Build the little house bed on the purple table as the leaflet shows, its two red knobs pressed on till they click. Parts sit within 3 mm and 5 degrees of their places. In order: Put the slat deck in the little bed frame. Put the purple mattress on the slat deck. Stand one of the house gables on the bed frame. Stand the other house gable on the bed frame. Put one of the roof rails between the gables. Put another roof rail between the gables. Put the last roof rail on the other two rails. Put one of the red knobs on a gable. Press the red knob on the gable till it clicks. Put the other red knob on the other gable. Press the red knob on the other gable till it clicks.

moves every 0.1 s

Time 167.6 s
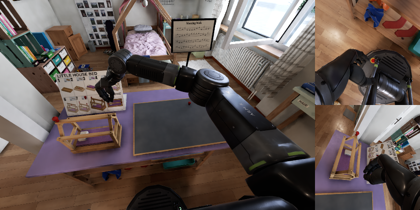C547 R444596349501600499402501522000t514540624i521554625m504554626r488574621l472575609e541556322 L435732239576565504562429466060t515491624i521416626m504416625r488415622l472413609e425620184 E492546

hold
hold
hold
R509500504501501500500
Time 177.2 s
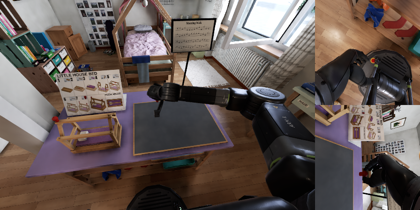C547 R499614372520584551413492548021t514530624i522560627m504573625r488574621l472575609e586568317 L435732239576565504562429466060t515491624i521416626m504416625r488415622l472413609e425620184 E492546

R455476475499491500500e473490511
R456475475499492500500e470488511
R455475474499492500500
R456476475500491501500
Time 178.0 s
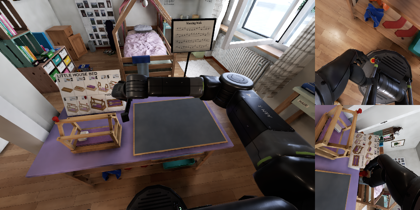C547 R461595351507584554404492525021t514530624i522560627m504573625r488574621l472575609e560559324 L435732239576565504562429466060t515491624i521416626m504416625r488415622l472413609e425620184 E492546

R453492473500491501500e460493500
R457500475500491501500e464500498
R464507479500492501500
R478513488500495500500
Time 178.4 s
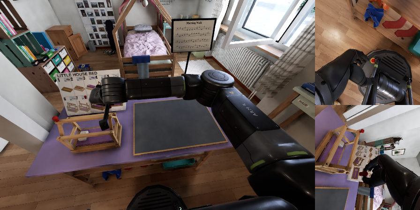C547 R443594340501584555401492514021t514530624i522560627m504573625r488574621l472575609e545558323 L436731239576564504562429466060t515491624i521416626m504416625r488415622l472413609e426619184 E492546

R491517495
R499512500
hold
hold
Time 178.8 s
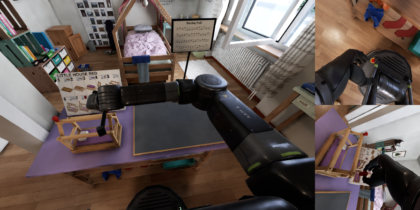C547 R441599339500584555401492512021t514530624i522560627m504573625r488574621l472575609e543561322 L436731239576565504562429466060t515491624i521416626m504416625r488415622l472413609e426619184 E492546

hold
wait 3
R502500501
hold
hold
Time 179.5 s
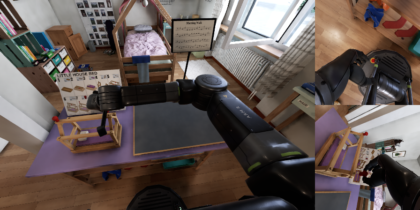C547 R441599339500584555401492512021t514530624i522560627m504573625r488574621l472575609e543561322 L436731239576564504562429466060t515491624i521416626m504416625r488415622l472413609e426620184 E492546

R501499501
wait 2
R501501502500500502500
R501502502500500503500
R501503502499500504500
R501503503500500504500
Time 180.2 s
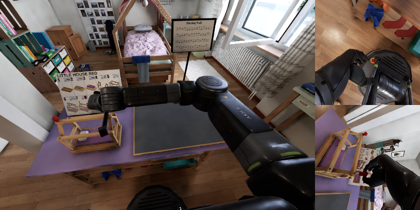C547 R441600339497584554401489512021t514530624i522560627m504573625r488574621l472575609e544563322 L436731239576564504562429466060t515491624i521416626m504416625r488415622l472413609e426619184 E492546

R501504503500500504500
R501505502500500504500
R500504502
R500504501
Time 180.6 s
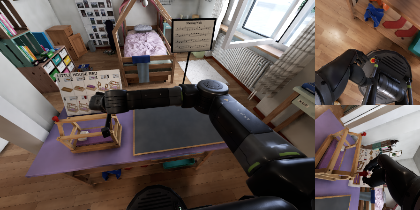C547 R441602340493584554402484512021t514530624i522560627m504573625r488574621l472575609e546566322 L436731239576564504562429466060t515491624i521416626m504416625r488415622l472413609e426620184 E492546

hold
R501501501
hold
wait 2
R501501501
